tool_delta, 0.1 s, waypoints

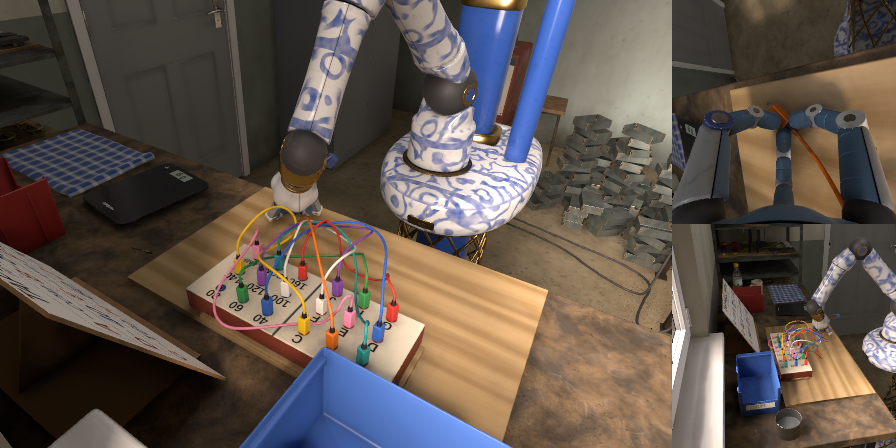R -82 500 768, -16 79 59, 22 61 -76, 12, tips 0 -13 133, 13 7 133, -12 6 133. Base. Camera 521, 2 58 82, 100 -3 0

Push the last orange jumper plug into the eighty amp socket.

R500500501500500500494t500503500i497499499m502500500 B500500500
